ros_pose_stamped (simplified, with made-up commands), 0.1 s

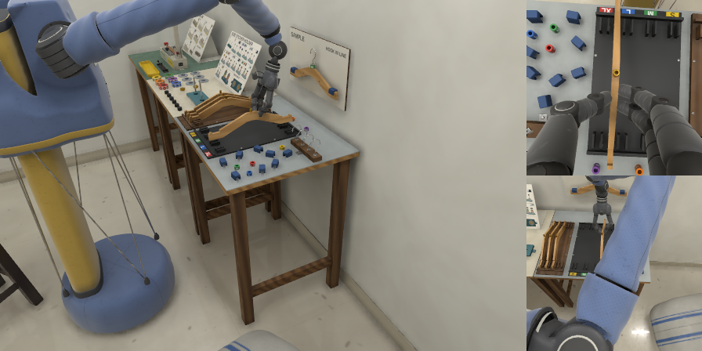R 762 -180 952, -36 -2 -93, -3 100 -1, 6, tips 0 -14 176, 15 14 178, -15 14 178. Base. Camera 152 -1672 1651, 32 78 -54, 91 -40 -4
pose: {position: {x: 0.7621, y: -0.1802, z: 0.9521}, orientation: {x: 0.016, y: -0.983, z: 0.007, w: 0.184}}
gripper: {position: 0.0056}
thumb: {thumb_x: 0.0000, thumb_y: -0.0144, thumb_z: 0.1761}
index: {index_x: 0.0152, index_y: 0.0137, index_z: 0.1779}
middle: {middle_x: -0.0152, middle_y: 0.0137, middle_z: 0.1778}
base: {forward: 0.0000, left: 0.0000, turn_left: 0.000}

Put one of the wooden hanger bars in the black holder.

pose: {position: {x: 0.7632, y: -0.2114, z: 0.9429}, orientation: {x: 0.016, y: -0.983, z: 0.010, w: 0.185}}
gripper: {position: 0.0000}
thumb: {thumb_x: 0.0000, thumb_y: 0.0101, thumb_z: 0.1630}
index: {index_x: 0.0152, index_y: -0.0057, index_z: 0.1690}
middle: {middle_x: -0.0152, middle_y: -0.0056, middle_z: 0.1690}
